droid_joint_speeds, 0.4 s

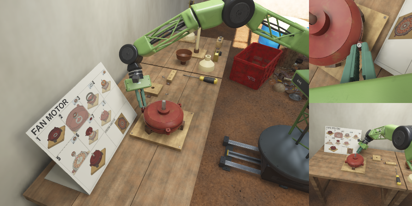R joints 1 62 58 40 76 -120, 1075 137 76, -15 63 -76, 97 24 0, 8. Torso joints 580. Base. Camera 1091 866 728, -7 -76 -65, -100 10 0

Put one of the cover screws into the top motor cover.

[0.00, 0.00, 0.00, 0.00, 0.00, 0.00, 0.78, 0.000, 0.000, 0.000, 0.000]
